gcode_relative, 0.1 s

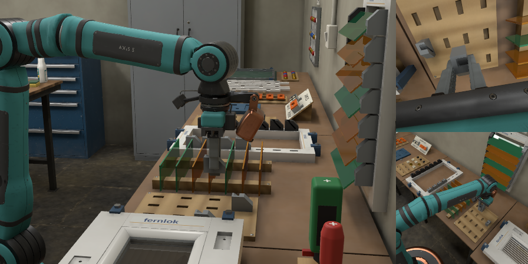R 588 -303 131, 0 0 -100, 30 95 0, 21. Base. Camera 392 -1343 483, 15 96 -26, 99 -15 -1

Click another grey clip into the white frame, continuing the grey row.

G91 G1 X11.7 Y21.0 Z0.0 A0.0 B0.0 C0.0 S0.0
